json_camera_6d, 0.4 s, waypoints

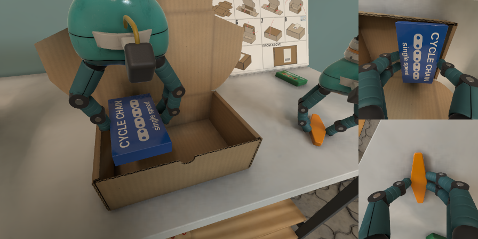R 309 14 378, 1 77 64, -88 -30 38, 26, tips 0 -21 145, 12 21 146, -12 22 147. L -62 -6 246, -7 69 72, -94 20 -28, 65, tips 0 43 145, 12 -39 147, -12 -39 147. Base. Head -8 39. Camera 1046, 0 -78 -63
{"right": {"position": [0.309, 0.014, 0.378], "rotation": [-0.478, 0.562, -0.675, -0.878, -0.296, 0.375], "gripper": 0.026, "thumb": [0.000, -0.021, 0.145], "index": [0.012, 0.021, 0.146], "middle": [-0.012, 0.022, 0.147]}, "left": {"position": [-0.062, -0.006, 0.246], "rotation": [0.338, 0.692, -0.638, -0.939, 0.201, -0.280], "gripper": 0.065, "thumb": [0.000, 0.043, 0.145], "index": [0.012, -0.039, 0.147], "middle": [-0.012, -0.039, 0.147]}, "base": [0.000, 0.000, 0.000], "head": [-0.142, 0.679]}

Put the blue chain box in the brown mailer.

{"right": {"position": [0.310, 0.016, 0.379], "rotation": [-0.478, 0.561, -0.676, -0.878, -0.295, 0.376], "gripper": 0.011, "thumb": [0.000, -0.008, 0.140], "index": [0.012, 0.011, 0.143], "middle": [-0.012, 0.011, 0.144]}, "left": {"position": [-0.053, 0.040, 0.310], "rotation": [0.319, 0.696, -0.644, -0.946, 0.193, -0.260], "gripper": 0.050, "thumb": [0.000, 0.029, 0.144], "index": [0.012, -0.027, 0.146], "middle": [-0.012, -0.028, 0.146]}, "base": [0.000, 0.000, 0.000], "head": [-0.142, 0.679]}
